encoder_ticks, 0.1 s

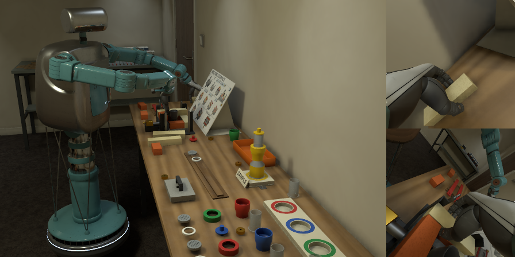R joints 88 1 -92 67 109 -57 -59, 463 125 87, 9 4 -99, -41 91 0, 34, tips 15 20 124, 21 69 125, 4 70 125. L joints 69 72 -79 75 62 -40 39, 544 556 30, 0 0 -100, -93 -37 0, 56, tips 15 -12 124, 21 -82 125, 4 -83 125. Torso joints 291. Base. Camera 1023 -1893 699, -19 93 -32, 98 20 -1
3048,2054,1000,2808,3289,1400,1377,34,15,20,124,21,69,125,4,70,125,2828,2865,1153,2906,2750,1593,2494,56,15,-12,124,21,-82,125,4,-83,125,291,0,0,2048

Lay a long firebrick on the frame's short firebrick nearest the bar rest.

3048,2054,999,2809,3288,1400,1378,21,15,21,124,21,68,125,4,69,125,2828,2865,1153,2906,2750,1594,2494,45,15,-18,124,21,-77,125,4,-78,125,291,0,0,2048
